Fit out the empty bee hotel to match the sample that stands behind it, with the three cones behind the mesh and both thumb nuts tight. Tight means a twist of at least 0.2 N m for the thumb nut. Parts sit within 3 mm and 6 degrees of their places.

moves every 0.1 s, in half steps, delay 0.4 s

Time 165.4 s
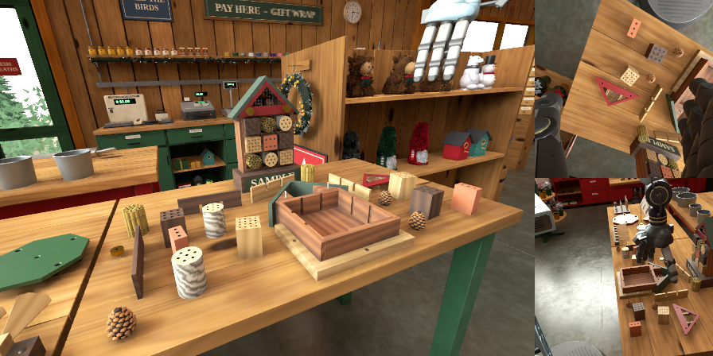C519 R615494419500600500430500428152t500408676i530590678m500590678r470590678e626320368

hold
Rt500503500i500497500m500497500r500497500
Rt500507500i500493500m500493500r500493500
Rt500510500i500490500m500490500r500490500
Rt500510499i500490499m500490499r500490499
Rt500509499i500490499m500490499r500490499
Rt500507500i500490500m500490500r500490500
Rt500507500i500490500m500490500r500490500
Rt500507500i500489500m500489500r500489500
Rt500507500i500489500m500489500r500489500
Rt500508499i500489500m500489500r500489500
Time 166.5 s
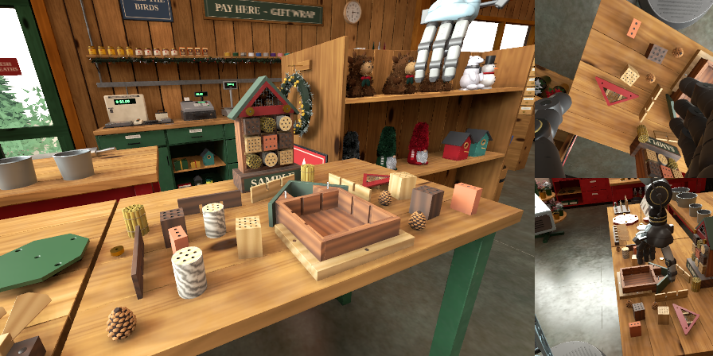C519 R615493419500600500430500428132t500421676i530576678m500576678r470576678e626320368

Rt500508499i500489500m500489500r500489500
Rt500509499i500489500m500489500r500489500
Rt500509500i500489500m500489500r500489500
Rt500510500i500488500m500488500r500488500
Rt500511500i500488500m500488500r500488500
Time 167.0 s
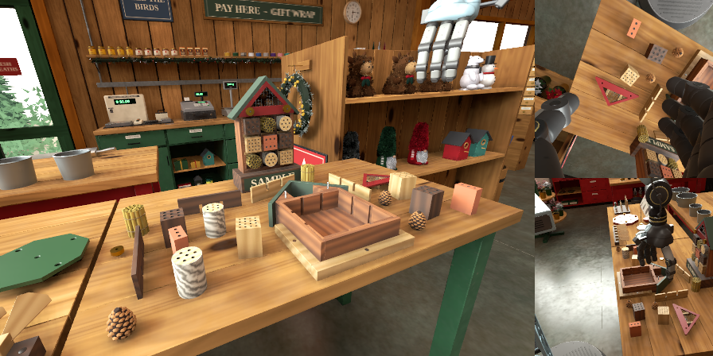C519 R615493419500600500430500428106t500431676i530559678m500559678r470559678e626320368

Rt500510500i500488500m500488500r500488500
Rt500510500i500489500m500489500r500489500
Rt500511500i500490500m500490500r500490500
Rt500512500i500495500m500495500r500495500
Rt500512500i500496500m500496500r500496500
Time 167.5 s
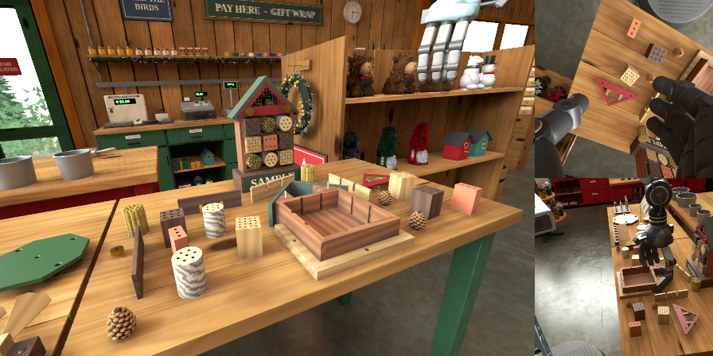C519 R615493419500600500430500428075t500444676i530542678m500542678r470542678e626320368

Rt500512500
Rt500503500i500498500m500498500r500498500
Rt500511497i500493498m500493498r500493498
Rt500502500i500501500m500501500r500501500
Ri500501500m500501500r500501500
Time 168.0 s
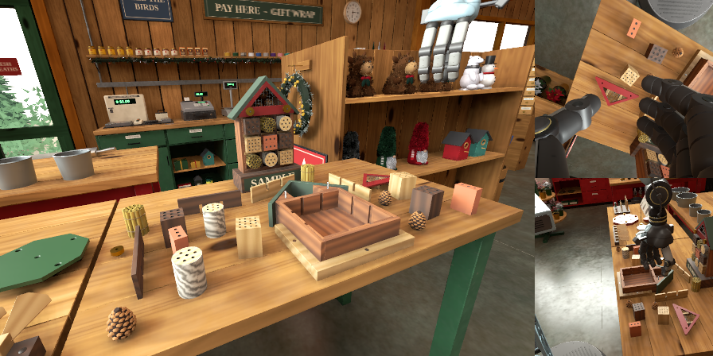C519 R615494419500600500430500428047t500459676i530530678m500530678r470530678e626320368

Rt500507499i500498500m500498500r500498500
R487506501500506500500t500500501i500501501m500501501r500501501
R466514504500514500500t500502500i500500501m500500501r500500501
R437528507502526501500t500499501i500503501m500503501r500503501
R412538510502536501500i500502500m500502500r500502500
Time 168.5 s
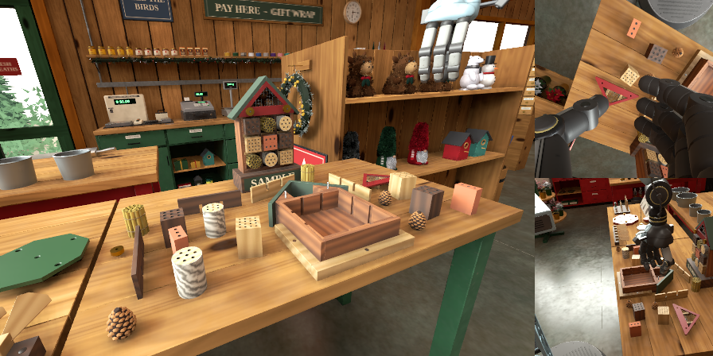C519 R615493419500600500430500428036t500468675i530527677m500527677r470527677e626320368

R392548511502546501500
R383552512502550501500
R377554512501552503500
R376552513501552503500
R378552514501552503500
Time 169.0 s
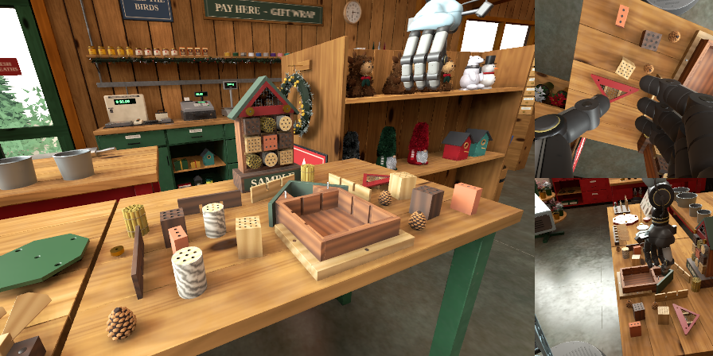C519 R604498420499600500419500441035t500470676i530528678m500528678r470528678e617324372

R378552514503550503500
R379554512503550503500
R379552512503552503500e386562489
R379552512501552503500
R379552512501552503500
